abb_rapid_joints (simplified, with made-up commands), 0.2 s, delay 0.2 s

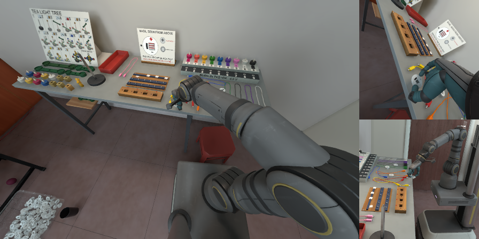R joints -33 -12 0 122 -7 33 11, 389 213 45, 1 1 -100, 90 44 2, 17, tips 14 19 90, 14 59 92, 5 38 52. Torso joints 240. Base. Camera 10 165 479, 56 5 -83, 9 -100 0
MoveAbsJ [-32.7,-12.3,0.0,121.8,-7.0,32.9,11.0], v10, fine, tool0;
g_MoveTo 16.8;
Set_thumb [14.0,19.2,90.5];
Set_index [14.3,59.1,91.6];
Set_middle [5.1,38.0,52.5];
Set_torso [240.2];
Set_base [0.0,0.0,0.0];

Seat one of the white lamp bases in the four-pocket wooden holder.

g_MoveTo 1.5;
Set_thumb [14.6,24.3,89.0];
Set_index [15.1,53.5,89.7];
Set_middle [5.1,38.0,52.4];
Set_base [14.3,116.5,-7.2];
